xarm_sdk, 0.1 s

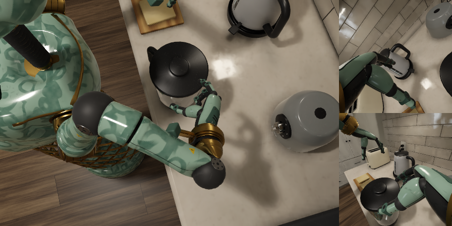R 344 -170 301, -35 67 -65, 89 45 -1, 47, tips 13 -1 105, 13 79 106, 5 36 62. L 415 47 308, 0 0 -100, -100 0 0, 81, tips 13 10 103, 18 -89 104, 3 -89 105. Camera 255 -350 933, 6 23 -97, 96 -27 -1
right.set_servo_cartesian([344.0, -169.5, 300.7, -179.3, -49.3, 116.5])
right.set_gripper_position(491)
right.move_thumb(13.2, -1.3, 104.9)
right.move_index(12.8, 79.3, 105.5)
right.move_middle(5.3, 36.3, 62.1)
left.set_servo_cartesian([415.2, 46.9, 308.3, 179.9, 0.1, -89.9])
left.set_gripper_position(850)
left.move_thumb(12.7, 10.3, 103.3)
left.move_index(17.8, -89.0, 104.3)
left.move_middle(3.5, -89.5, 105.3)

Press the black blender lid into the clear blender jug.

finish()
